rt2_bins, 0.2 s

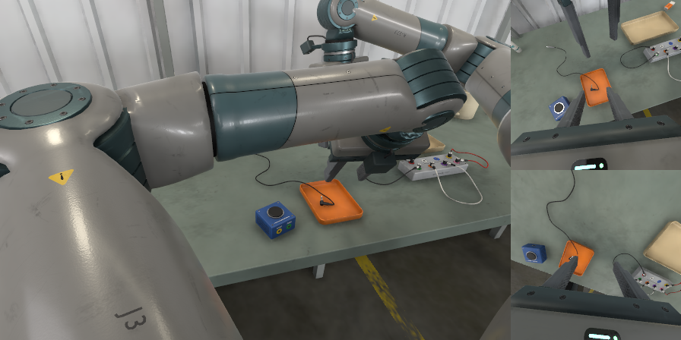R 397 -471 123, -18 9 -98, -45 -89 0, 86. L 339 -330 123, 32 -48 -82, -83 -56 0, 52. Camera 242 154 448, 43 -71 -56, -86 -52 0

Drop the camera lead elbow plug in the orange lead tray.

1 128 128 128 128 128 128 83 128 128 128 128 128 128 152
